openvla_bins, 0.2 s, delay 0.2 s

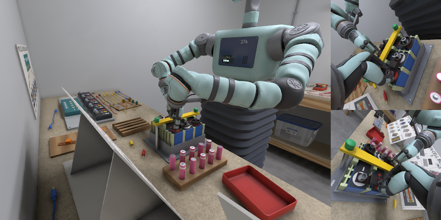R 20 15 718, -2 93 36, 14 36 -92, 10, tips 13 23 104, 13 55 105, 6 37 56. L 38 55 608, -1 94 34, 15 34 -93, 10, tips 13 -24 104, 13 -56 105, 5 -38 54. Base. Camera 378, 2 -94 -34

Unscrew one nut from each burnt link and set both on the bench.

128 128 128 127 152 138 3 128 129 128 128 127 128 128 128 128 128 127 128 128 152 137 8 128 127 128 128 129 128 128 128 128 128 128 128
